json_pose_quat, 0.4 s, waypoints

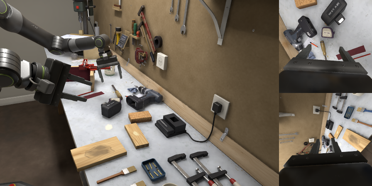R 687 -12 340, 47 73 -49, -12 -50 -86, 38. L 520 512 152, 23 2 -97, -90 -38 -22, 96. Camera 997 -476 608, -27 85 -45, 95 32 4
{"right": {"position": [0.687, -0.012, 0.340], "rotation": [0.469, -0.848, 0.170, -0.182], "gripper": 0.038}, "left": {"position": [0.520, 0.512, 0.152], "rotation": [0.075, -0.827, 0.550, -0.092], "gripper": 0.096}}

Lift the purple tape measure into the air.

{"right": {"position": [0.703, -0.021, 0.371], "rotation": [0.438, -0.857, 0.026, -0.270]}, "left": {"position": [0.557, 0.485, 0.105], "rotation": [-0.026, -0.841, 0.539, -0.040]}}
